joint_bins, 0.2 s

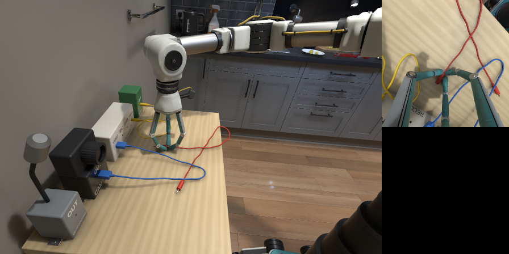R joints 78 35 -82 76 -101 88 116, 601 -145 12, -1 0 -100, -25 97 0, 10, tips 0 -13 200, 6 4 200, -12 7 200. Torso joints 364. Camera 481 338 445, 9 -81 -58, -99 -15 6

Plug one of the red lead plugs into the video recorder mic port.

128 128 128 128 128 128 128 9 128 128 128 127 127 128 128 128 128 128
